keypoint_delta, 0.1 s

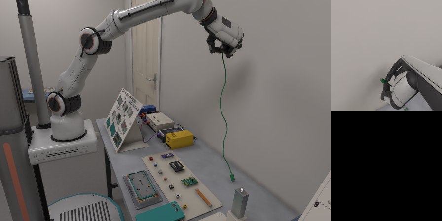R 238 41 852, 10 74 66, 99 -1 -14, 0, tips 24 53 154, 26 81 156, 9 64 89, -15 61 79, -31 60 72. Base. Camera 590, 1 33 94, 100 -4 0

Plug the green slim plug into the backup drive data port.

R489480504505496505505496505t501511495i502489494m500500500r500500500l501499500 B500500500
